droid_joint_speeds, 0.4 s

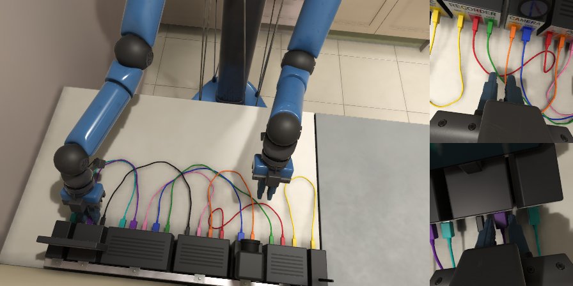R joints 16 42 49 8 -66 -18, 743 -374 40, 44 0 -90, 1 -100 0, 24. L joints -13 23 95 -6 -93 12, 637 106 116, 43 0 -90, 1 -100 0, 16. Torso joints 705. Base. Camera 848 -34 888, -41 -1 -91, -11 99 3

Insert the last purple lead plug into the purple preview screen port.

[0.01, -0.06, 0.39, -0.02, -0.35, 0.04, 0.75, 0.00, 0.00, 0.00, 0.00, 0.00, 0.00, 0.40, 0.000, 0.000, 0.000, 0.000]
